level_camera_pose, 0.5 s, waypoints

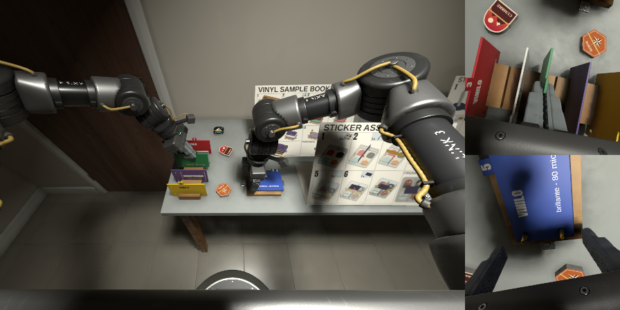R 71 562 366, -6 99 10, 6 10 -99, 99. L -151 508 430, 42 91 1, 0 1 -100, 2. Base. Head 0 50. Camera 617, 0 77 64, 100 0 0
R518641341494599510506510401099 L462627358542591501500501400002 B500500500 E500500

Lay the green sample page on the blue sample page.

R503618337478591536519540410099 L469606357548587491513482402000
